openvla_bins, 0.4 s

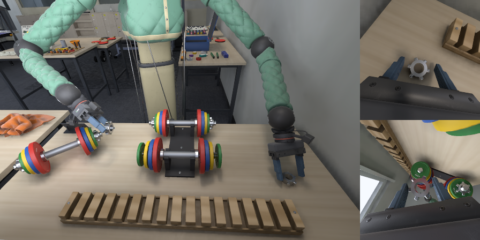R -291 34 662, 76 65 -4, 6 -1 100, 58. L 399 198 602, 13 99 -6, -99 13 -11, 74. Base. Camera 1365, -3 -80 -59

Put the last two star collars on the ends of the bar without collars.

128 128 128 128 128 128 112 128 138 135 128 136 135 171 128 128 128
